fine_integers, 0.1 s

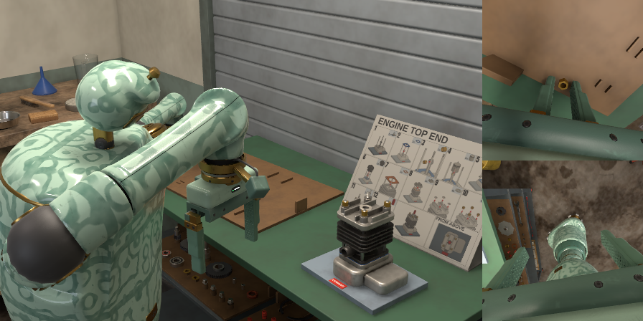R 399 -231 346, 0 0 -100, -44 -90 0, 110. L -73 790 25, 1 0 -100, -29 -96 -1, 24. Base. Camera 647 -1035 833, -24 89 -38, 97 25 -3
39933,-23094,34566,30593,-7093,-3,11000,-7315,78970,2481,-31020,4627,-95,2428,0,0,0

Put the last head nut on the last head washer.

39936,-23100,34564,30594,-7094,-8,11000,-7291,78981,1940,-31010,4634,-103,2428,-1,-9,0
